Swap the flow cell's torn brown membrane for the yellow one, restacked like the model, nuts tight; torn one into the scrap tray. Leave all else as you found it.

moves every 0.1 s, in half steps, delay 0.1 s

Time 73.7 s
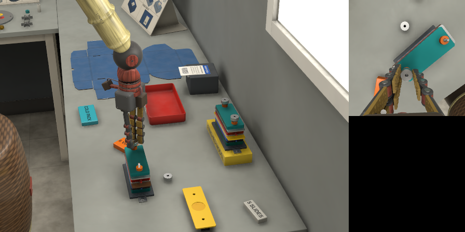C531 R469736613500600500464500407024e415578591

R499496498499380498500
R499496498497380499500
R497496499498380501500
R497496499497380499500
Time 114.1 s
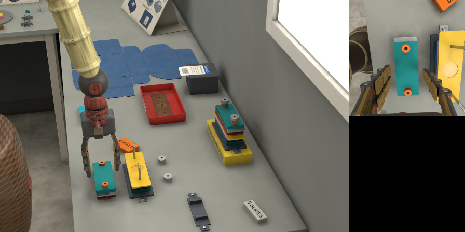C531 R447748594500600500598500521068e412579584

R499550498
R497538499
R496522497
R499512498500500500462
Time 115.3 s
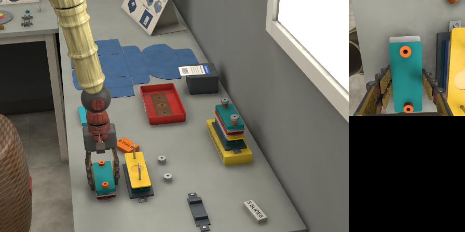C531 R447759594500600500598500520056e421589586

hold
hold
R499496498
R499490498
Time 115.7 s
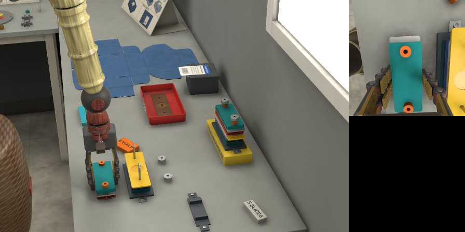C531 R447759594500600500598500521055e421589586

R499480498
R499460498
R496442497
R499418498
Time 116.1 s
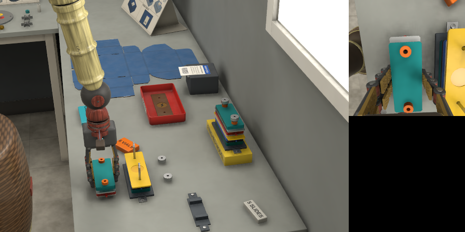C531 R447755594500600500598500521055e419587586

R499408498
R506402499
R513408500
R529418504
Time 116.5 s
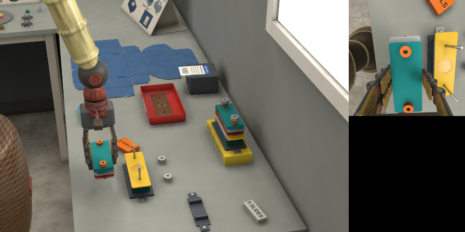C531 R447738594500600500598500521055e407575582

R544434508
R561456512
R573474515
R576490515
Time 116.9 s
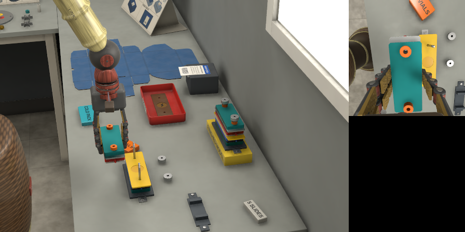C531 R457728596499600500598501521055e403569581

R571500515
R553508510
R536514505
R515512500
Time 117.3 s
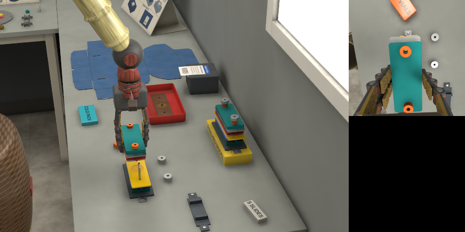C531 R470730599499600500598501521055e411574583

R504506498
R499500498
hold
R499494498
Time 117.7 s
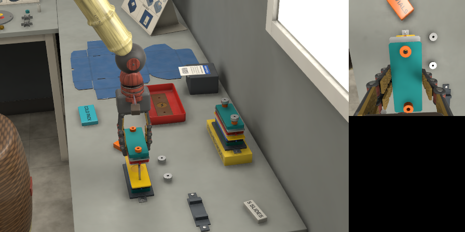C531 R472732599500600500598500521055e414576583

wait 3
R499494498
R499498498
R499500498
R496502497
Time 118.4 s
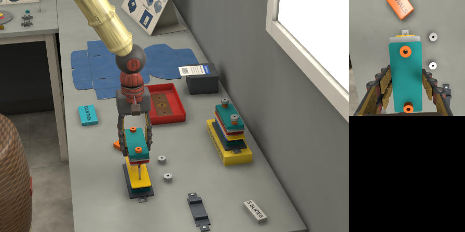C531 R472733599500600500598500521055e415577584

R498500496
R496502497
R499500498
R497500499
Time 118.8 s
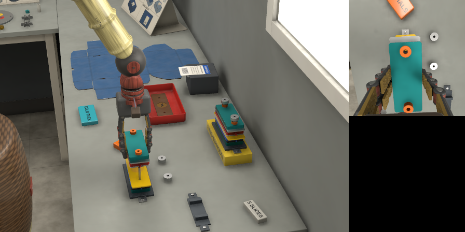C531 R472735599500600500598500521055e416577584

R499496498
hold
hold
R498504496
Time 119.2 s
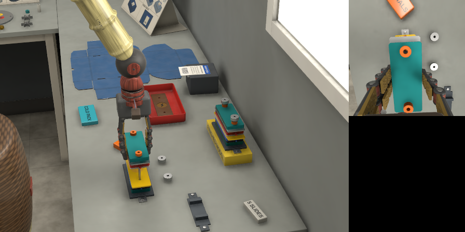C531 R472736599500600500598500521055e416578584

R498518496
R497532499
R499534498
R499534498
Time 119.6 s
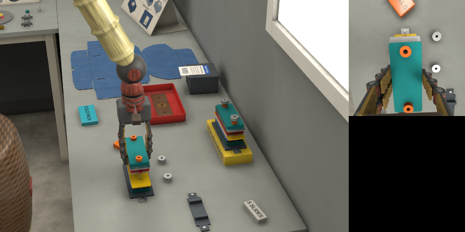C531 R472741599500600500598500521055e419581585

R499530498
R497520499
R496514497499500498513
hold
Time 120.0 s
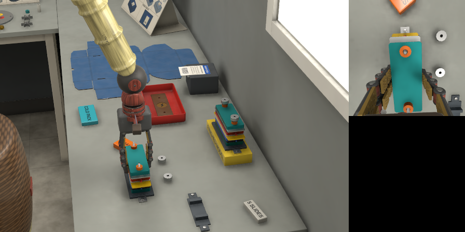C531 R472748599500600500598500521055e423586586

hold
hold
hold
hold
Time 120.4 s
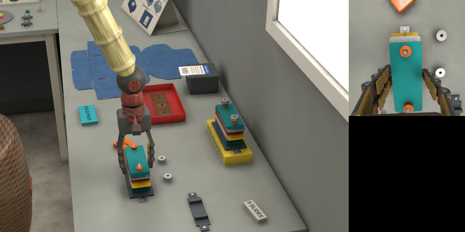C531 R472748599500600500598500521068e424586586

R499498498
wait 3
R496484497
R496466497
R499438498
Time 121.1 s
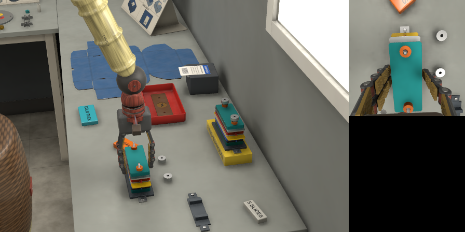C531 R472748599500600499598500521068e423586586

R500420500502500499476
R511418515501498502500
R521432532501492502500
R544456561501476502500
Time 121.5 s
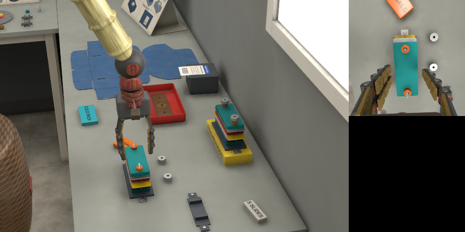C531 R472734600501600500598499521068e416577584

R560478580500458500500
R563504588500446500500
R554528578500442500500
R539554555502442499500
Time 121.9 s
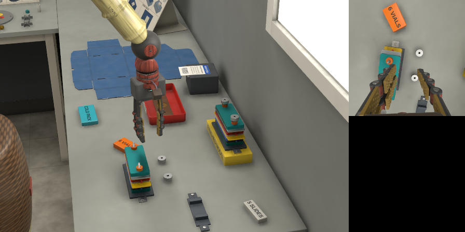C531 R483730615500600500589500545044e419580591

R523570531502444499500
R507570510502450499500
R501556502501458497500
R496536497501474497500
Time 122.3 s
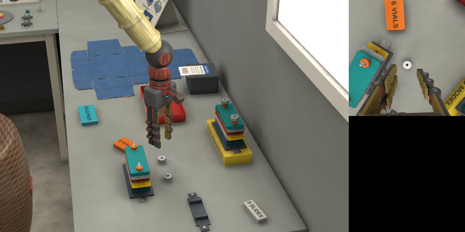C531 R489742623499600499566501575044e429591598

R498520496
R498508496
R499504498
hold
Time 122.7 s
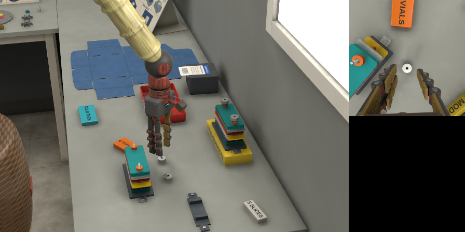C531 R489748623500600500557501582044e431594599

hold
hold
R498508496
R498524496
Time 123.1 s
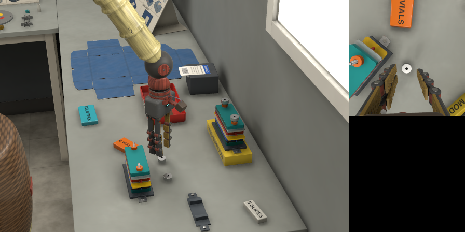C531 R489749623500600500557500582044e431594599

R496540497
R497544499
R499532498
R499518498502500499475
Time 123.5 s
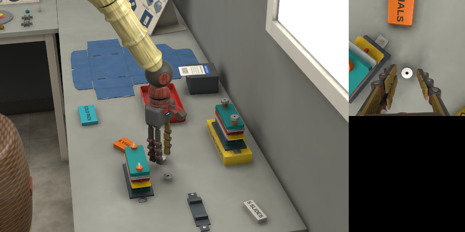C531 R489757623499600500557501582044e434599600

R499506498
hold
hold
hold
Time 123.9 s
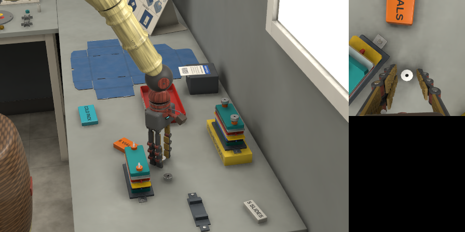C531 R489759623500600500557500582042e435602601

hold
hold
hold
hold
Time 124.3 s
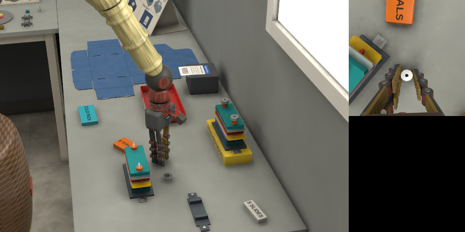C531 R489759623500600500557500582025e435602601

R499496498500500500494
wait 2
R498484496
R498466496500498500500
R499434498500486500500
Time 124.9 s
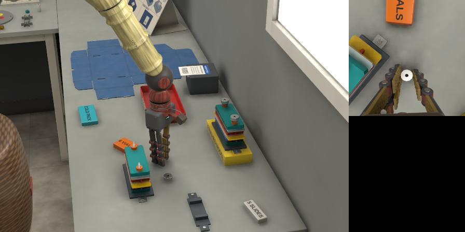C531 R489759623500600500557500582025e435601600

R497406499500470500500
R491386495500458500500
R482386489500454500500
R464402479498452501500
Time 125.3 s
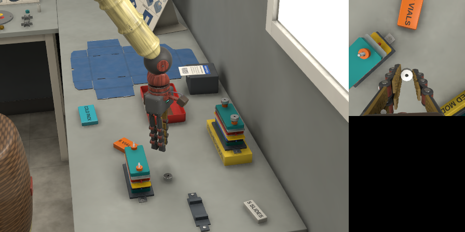C531 R489742623500600500542500591025e428590597

R446428470498450501500
R429462460499448503500
R422488457499450503500
R432510463499458503500
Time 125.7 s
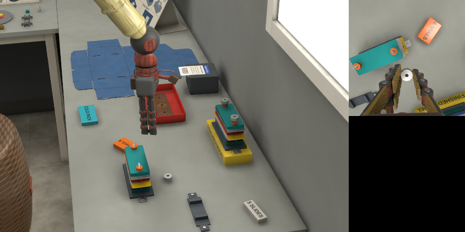C531 R477727617500600500504500600025e414576591

R452518474500468500500
R475520485500482500500
R490514493
R496508497
